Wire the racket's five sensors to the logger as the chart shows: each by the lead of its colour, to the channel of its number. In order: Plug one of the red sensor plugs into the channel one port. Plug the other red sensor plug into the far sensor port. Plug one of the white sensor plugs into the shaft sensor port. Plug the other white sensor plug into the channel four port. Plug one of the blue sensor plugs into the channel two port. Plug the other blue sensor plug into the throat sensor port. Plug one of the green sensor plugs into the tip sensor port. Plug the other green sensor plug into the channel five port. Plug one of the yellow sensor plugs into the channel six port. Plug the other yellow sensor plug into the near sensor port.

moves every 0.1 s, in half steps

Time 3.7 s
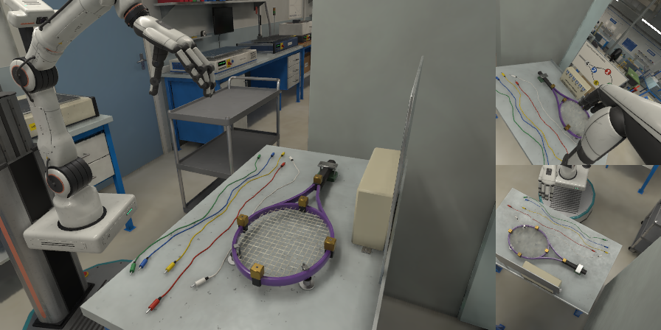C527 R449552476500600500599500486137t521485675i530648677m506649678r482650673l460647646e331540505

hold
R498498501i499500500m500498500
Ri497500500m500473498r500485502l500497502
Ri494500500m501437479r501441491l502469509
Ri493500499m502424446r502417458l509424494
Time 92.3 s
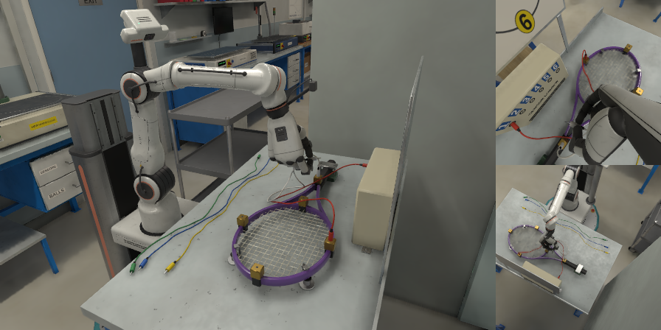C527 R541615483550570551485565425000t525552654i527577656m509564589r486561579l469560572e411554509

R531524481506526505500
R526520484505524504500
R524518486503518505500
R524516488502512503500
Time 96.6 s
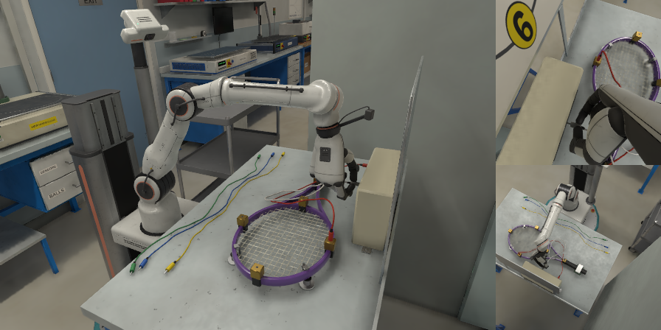C527 R570628467556572540459567438000t524552655i526578657m509564589r486561579l469560572e446566497

R500498497t501506497
Rt501507497i501493497
Rt502508496i502492496
Rt502509496i502491495
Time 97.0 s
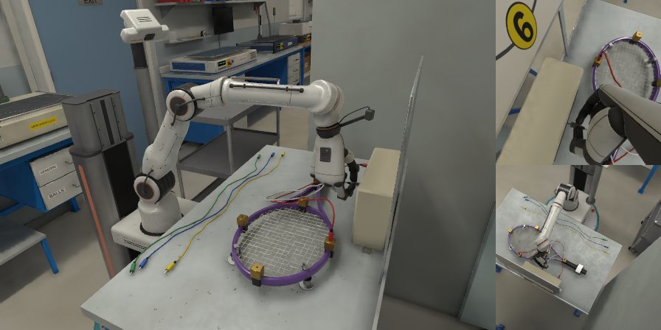C527 R571628467556572540459567438000t523552654i526578657m509564589r486561579l469560572e446566497

Rt502510495i502490494
Rt503513494i502487493
R503496498t503517492i503484491
R507496495t503518491i503483490
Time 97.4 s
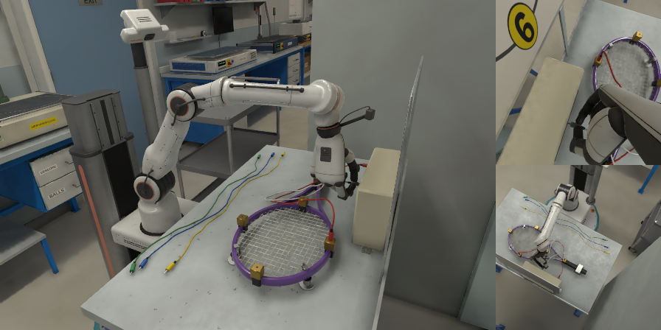C527 R571628467556572540459567438000t523553654i526577657m509564589r486561579l469560572e446566497

R508498494
R508498494
R511496495t504517491i500482489
R511496495
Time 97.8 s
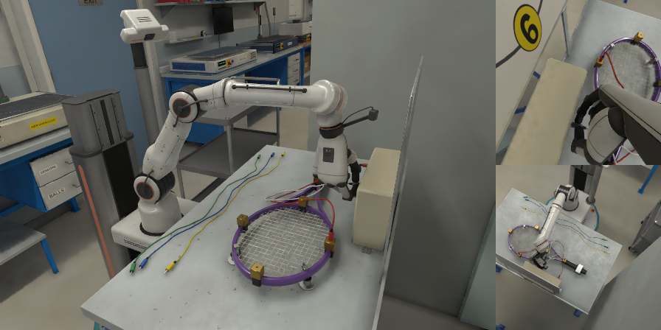C527 R573628466556572540459567438000t521553654i527578657m509564589r486561579l469560572e448567496

R511496495
R510498493
R510500493
hold
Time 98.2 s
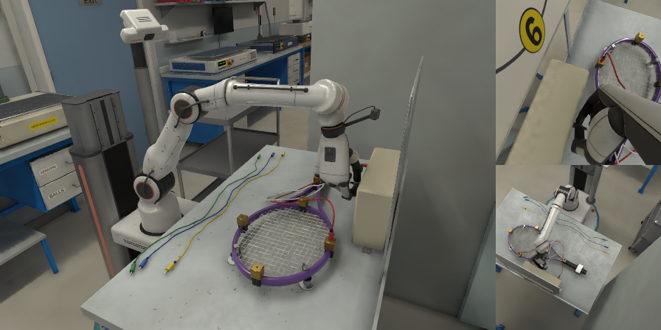C527 R574628465557572540459567438000t520553654i526578657m509564589r486561579l469560572e449568496

hold
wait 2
R505500497
R507500495
R508500494
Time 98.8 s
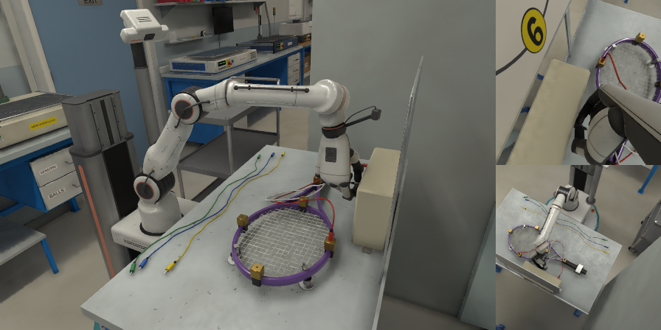C527 R574628465557572540459567438000t520553654i526578657m509564589r486561579l469560572e450568496

R510500493
hold
R510500493
hold
hold
R511500492
hold
R511500492
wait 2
R503500498t504508496i502491495
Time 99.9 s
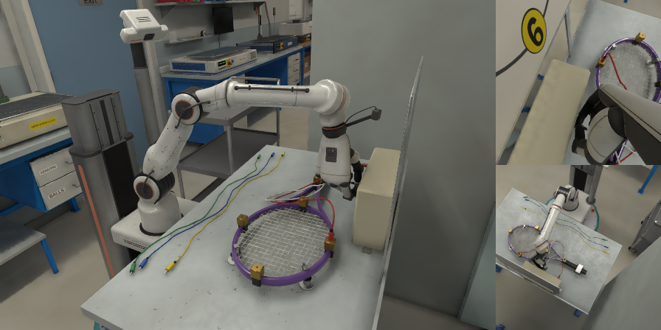C527 R574628465557572540458567438000t520554654i526578657m509564589r486561579l469560572e450569496

R494500502t501500500i500499500
R492500503t500499500i500501500
Rt499499500i499502500
Rt499498500i499503500
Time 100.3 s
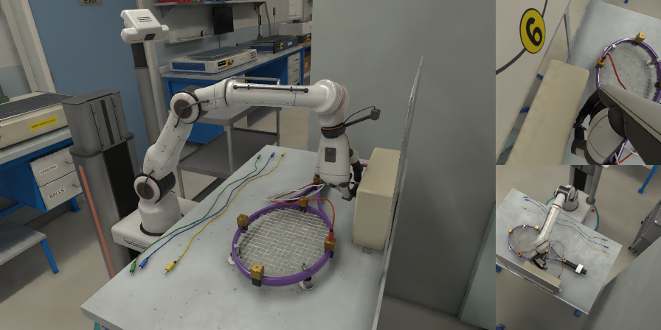C527 R574628465557572540459567438000t520551654i526579657m509564589r486561579l469560572e449568496

Rt499498499i499503500
Rt501492500i499509500m500498504r500500504l501498504
R496496501t503491500i499507499m500499508r500498505l500498504
R490490497t504495501m500499508r500497510l501497508
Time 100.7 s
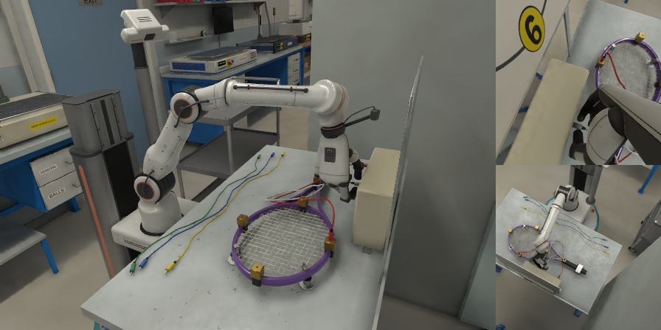C527 R573628466556572540459567438009t521544654i525587657m509562594r486560583l469558575e449568496

R481482494t503501501m500500509l500499505
R462470495500498500500m500499507r500500505l500500504
R443464503497494500500m500499505r500500503l500500502
R428472533488482501500m500500503r500500503l501500502
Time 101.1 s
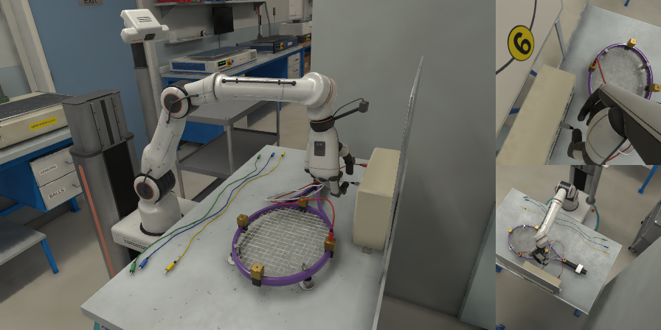C527 R564622466555572541462566435009t524545655i525588656m509561603r486558591l469557581e442564498

R419488566481468501500m500501502l501500502
R418500589476462500500r500499502l501500502
R423508596476460500500l500499502
R427512602477456499500r500500501l500499501
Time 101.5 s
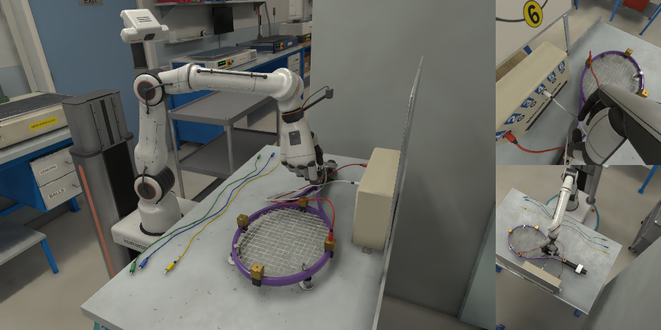C527 R547623486544579542484553417009t524545655i525588656m509562605r486557594l469556584e420556507

R432514601477456499500l500499501
R436516604477456499500
R440516606479456498500
R442518609481456497500
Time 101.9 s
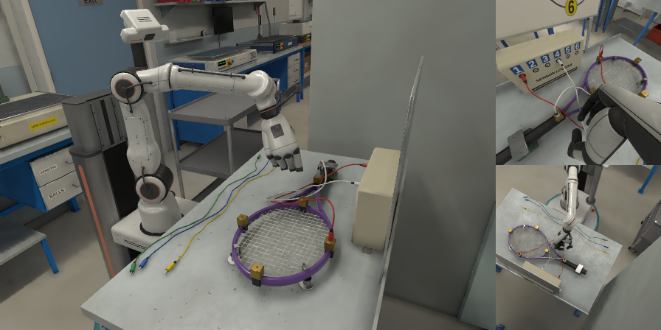C527 R534626506534585540512539409009t524545655i525588656m509562605r486557594l469555585e400554511

R443518611482454495500
R448520610484452494500
R449520612484452494500
R452520612484452494500
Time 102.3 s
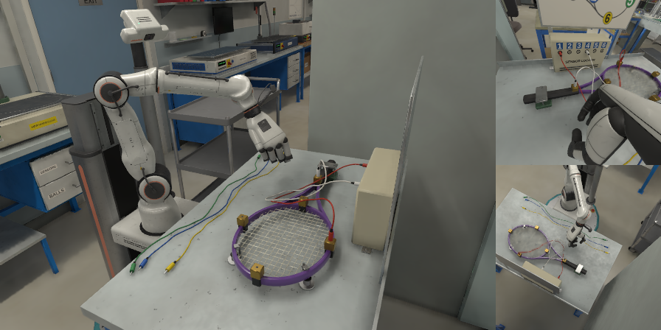C527 R520632534523590536549522416009t524545655i525588656m509562605r486557594l469555585e387556507

R454520613487452495500
R458522615488450494500
R466524615488450494500
R478524611490452492500
